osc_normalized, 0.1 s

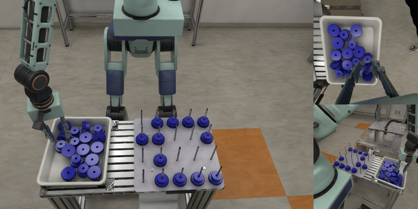R 441 -298 96, 1 1 -100, 27 -96 0, 40. Base. Camera 958 -6 871, -64 6 -76, 5 100 4

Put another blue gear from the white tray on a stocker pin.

[0.004, -0.004, -0.030, 0.000, 0.000, 0.000, 0.43, 0.000, 0.000, 0.000]
